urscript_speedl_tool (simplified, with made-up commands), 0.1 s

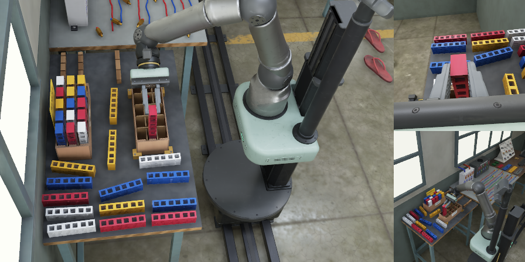R -28 1090 836, 14 43 -89, -99 0 -15, 22. Base. Camera 2093, 8 81 57, 100 -9 0

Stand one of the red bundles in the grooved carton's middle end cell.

speedl(in_tool([-0.101, -0.001, 0.050, 0.00, 0.00, 0.00]), a=5)
rq_move(215)
set_base([0.000, 0.000, 0.00])
